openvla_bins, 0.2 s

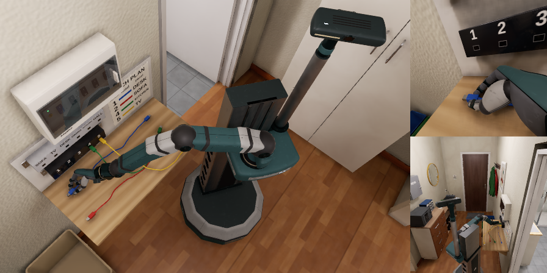R -578 232 1364, -57 80 16, -77 -60 24, 5, tips 16 32 125, 16 58 126, 6 44 70. Base. Camera 1373, 11 -48 -87

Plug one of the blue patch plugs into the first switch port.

129 127 126 128 128 128 0 129 129 128 128 127 128 128 128 127 128 128 128
